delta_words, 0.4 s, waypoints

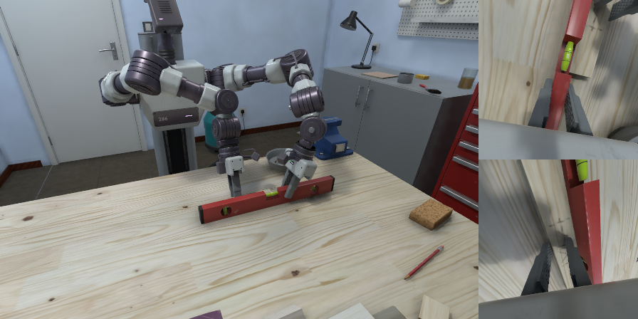R -12 506 671, 14 91 -39, 31 -41 -85, 26. L 138 496 682, -32 94 -12, -36 0 93, 21. Camera 519, 0 47 88, 100 1 0

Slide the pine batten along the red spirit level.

R up 10 away 8 tipaway 1 close 1 L down 1 tipaway 0 open 49
